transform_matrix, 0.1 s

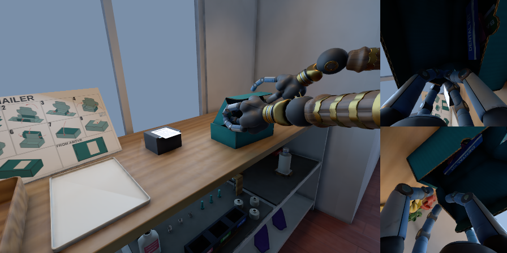R 573 -211 144, 81 4 -59, 58 16 80, 115, tips 0 -47 179, 20 0 179, 0 87 178, -20 0 178. L 581 8 124, 97 0 -23, -16 -71 -68, 2, tips 0 11 178, 11 0 178, -1 -11 178, -12 -1 178. Base. Camera 86 498 305, 81 -50 -30, -54 -84 -6
right matrix: -0.127 0.577 0.807 0.573 0.986 0.159 0.041 -0.211 -0.104 0.801 -0.590 0.144; gripper: 0.115; thumb: 0.000 -0.047 0.179; index: 0.020 0.000 0.179; middle: 0.000 0.087 0.178; ring: -0.020 0.000 0.178
left matrix: 0.159 -0.160 0.974 0.581 -0.700 -0.714 -0.003 0.008 0.696 -0.681 -0.226 0.124; gripper: 0.002; thumb: 0.000 0.011 0.178; index: 0.011 0.000 0.178; middle: -0.001 -0.011 0.178; ring: -0.012 -0.001 0.178
base: 0.000 0.000 0.000

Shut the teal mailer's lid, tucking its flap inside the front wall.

right matrix: -0.127 0.577 0.807 0.573 0.986 0.159 0.042 -0.211 -0.104 0.801 -0.590 0.144
left matrix: 0.159 -0.159 0.974 0.581 -0.700 -0.715 -0.003 0.008 0.697 -0.681 -0.225 0.124; gripper: 0.000; thumb: -0.001 -0.006 0.167; index: -0.015 -0.006 0.160; middle: 0.003 0.015 0.160; ring: 0.015 0.005 0.159
